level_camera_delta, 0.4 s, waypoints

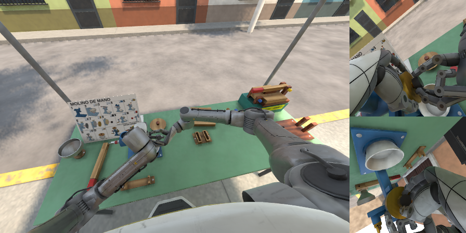R -138 589 357, -99 -15 1, -9 56 -82, 23, tips 15 30 134, 27 70 135, 7 68 134, -11 47 60. L -164 578 354, -2 99 10, 26 10 -96, 48, tips 11 -6 134, 17 -94 135, 7 -48 68, -11 -47 60. Base. Head -12 49. Camera 759, 0 75 66, 100 0 0

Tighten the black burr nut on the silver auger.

R499501501499500500502t500499500i500501500m500501500r500500500 L500505499500500500485t502464495i503537494m500500500r500500500 B500500500 E500500
